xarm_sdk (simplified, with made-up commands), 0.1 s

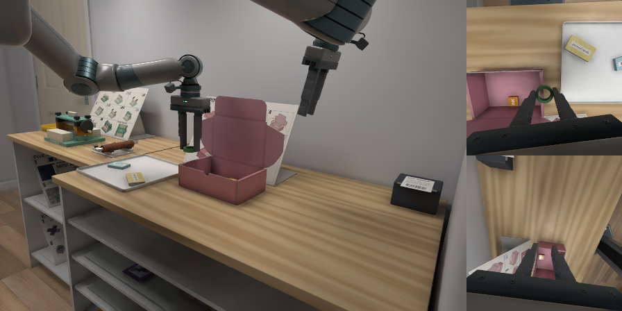R 740 -228 277, -2 21 -98, -99 -11 0, 37. L 622 128 124, 0 0 -100, -23 97 0, 45. Base. Camera -37 -671 375, 71 65 -26, 68 -73 4
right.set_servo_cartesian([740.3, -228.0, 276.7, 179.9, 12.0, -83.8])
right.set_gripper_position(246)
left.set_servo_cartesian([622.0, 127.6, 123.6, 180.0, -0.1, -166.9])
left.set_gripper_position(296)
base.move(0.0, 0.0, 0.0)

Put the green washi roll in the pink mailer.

right.set_servo_cartesian([740.4, -227.9, 276.6, 179.9, 12.0, -83.9])
left.set_servo_cartesian([626.7, 57.0, 123.6, 179.9, 0.3, -170.9])
left.set_gripper_position(230)
